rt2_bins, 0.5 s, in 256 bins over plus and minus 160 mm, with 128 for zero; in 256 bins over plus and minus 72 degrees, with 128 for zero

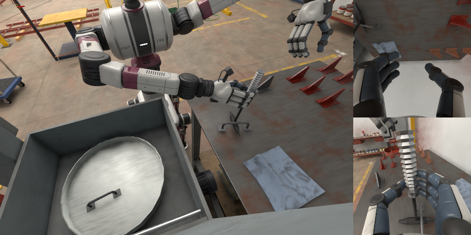R 617 307 197, 24 94 -25, 97 -25 0, 20, tips 0 -20 144, 23 17 146, 0 18 146, -23 18 146. L 599 530 303, 48 0 -88, 9 99 5, 54, tips 0 37 145, 23 -35 146, 0 -35 146, -23 -35 146. Camera 980 -55 616, -63 14 -76, 30 95 -8

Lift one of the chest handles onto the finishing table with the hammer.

0 128 128 121 128 129 128 243 128 128 128 128 128 128 128 128 128 128 128 128 128 128 128 128 128 128 144 128 128 128 128 128 128 128 128 128 128 128 128
